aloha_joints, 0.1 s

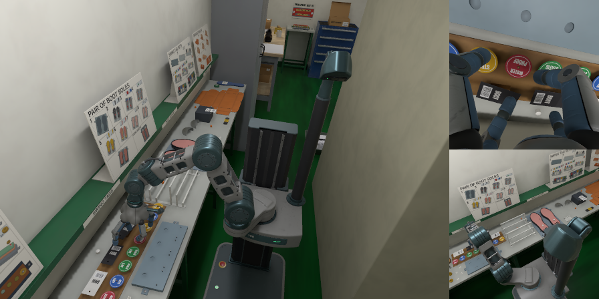R joints 28 50 20 106 -5 45 -43, 309 -479 925, 8 -13 -99, 85 -51 14, 135, tips 0 -77 157, 32 0 158, 0 78 158, -32 0 157. Torso joints 578. Base. Camera 967 -11 1855, -81 -15 -56, -21 98 5
[0.494, 0.873, 0.349, 1.855, -0.079, 0.793, -0.759, 0.84, 0.000, -0.077, 0.157, 0.032, 0.000, 0.158, 0.000, 0.078, 0.158, -0.032, 0.000, 0.157, 0.578, 0.000, 0.000, 0.000]

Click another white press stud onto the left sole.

[0.475, 0.858, 0.358, 1.832, -0.046, 0.762, -0.717, 0.71, 0.000, -0.065, 0.157, 0.031, 0.000, 0.158, 0.000, 0.066, 0.158, -0.031, 0.000, 0.157, 0.578, 0.000, 0.000, 0.000]
